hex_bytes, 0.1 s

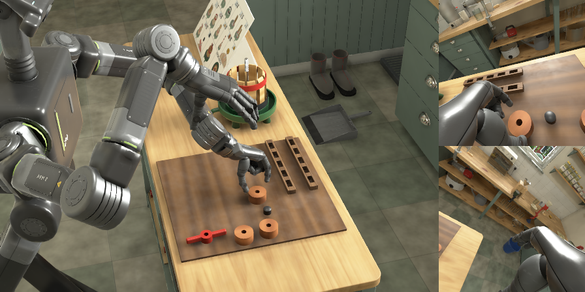R -25 843 1157, 7 100 -6, 100 -7 6, 96, tips 15 -12 123, 21 106 124, 4 106 125, -13 107 122, -28 104 102. L 53 1292 1478, 15 97 -21, -83 0 -56, 37, tips 15 -11 124, 14 -82 126, 6 -44 74, -10 -40 66, -21 -39 59. Base. Camera 1357, -2 62 79, 100 4 0

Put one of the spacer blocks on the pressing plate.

8008008008008008000008008008008008008008008008008008008008008008007EF7F9831800800800A118007ED800800814800800800800800800800800800800800800800
